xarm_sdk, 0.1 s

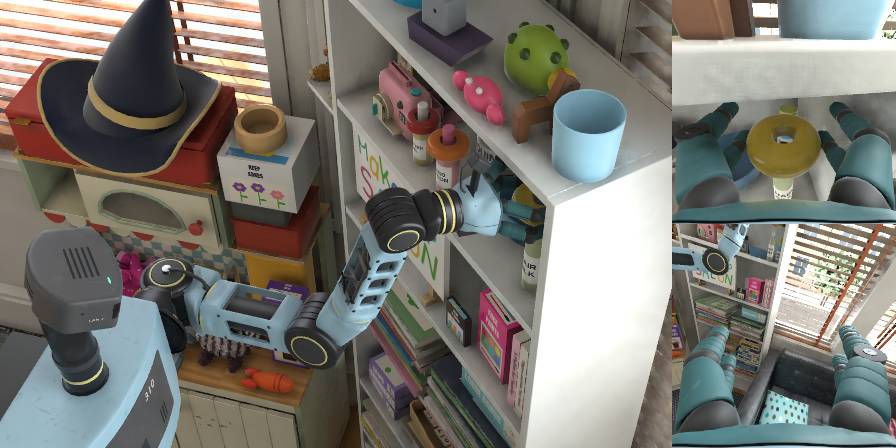R 324 -338 1405, 56 82 -11, 81 -52 26, 112, tips 19 -66 131, 19 66 131, -19 66 131, -19 -66 131. L 631 346 1656, 80 58 -14, 59 -81 0, 95, tips 19 55 131, 19 -56 131, -19 -46 131, -19 46 132. Camera 735 -711 2695, -25 65 -72, 95 30 -6
right.set_servo_cartesian([323.7, -338.3, 1404.6, 112.3, -73.4, 124.5])
right.set_gripper_position(850)
right.move_thumb(18.6, -65.8, 131.2)
right.move_index(18.6, 65.7, 131.2)
right.move_middle(-18.6, 65.7, 131.2)
right.move_ring(-18.6, -65.7, 131.2)
left.set_servo_cartesian([630.5, 346.5, 1656.2, 179.6, -82.0, 36.5])
left.set_gripper_position(721)
left.move_thumb(18.6, 55.5, 131.0)
left.move_index(18.6, -55.5, 131.1)
left.move_middle(-18.6, -45.5, 131.4)
left.move_ring(-18.6, 46.2, 131.5)

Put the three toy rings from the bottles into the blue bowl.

right.set_servo_cartesian([323.8, -338.6, 1404.5, 112.2, -73.5, 124.6])
left.set_servo_cartesian([630.7, 345.6, 1664.0, 178.4, -82.2, 37.6])
left.set_gripper_position(728)
left.move_thumb(18.6, 55.6, 131.0)
left.move_index(18.6, -56.3, 131.0)
left.move_middle(-18.6, -35.3, 131.5)
left.move_ring(-18.6, 35.6, 131.6)
